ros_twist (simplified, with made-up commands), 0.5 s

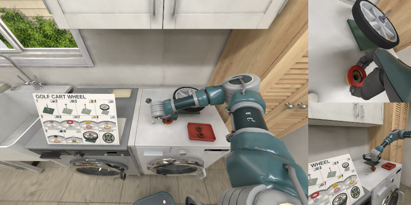R 494 -223 888, 1 -3 -100, 40 -91 3, 49, tips 15 15 124, 24 80 125, 6 79 125, -10 40 62, -21 39 56. Base. Camera 132 -26 1452, 68 -19 -71, -27 -96 0

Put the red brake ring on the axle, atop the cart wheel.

twist: {linear: {x: 0.032, y: -0.060, z: 0.159}, angular: {x: 0.00, y: 0.00, z: 0.00}}
gripper: {position: 0.034}
thumb: {thumb_x: 0.000, thumb_y: 0.000, thumb_z: 0.000}
index: {index_x: 0.000, index_y: 0.000, index_z: 0.000}
middle: {middle_x: 0.000, middle_y: 0.002, middle_z: 0.000}
ring: {ring_x: 0.000, ring_y: 0.000, ring_z: -0.006}
little: {little_x: -0.001, little_y: 0.001, little_z: -0.004}
cmd_vel: {linear: {x: 0.000, y: 0.000}, angular: {z: 0.000}}
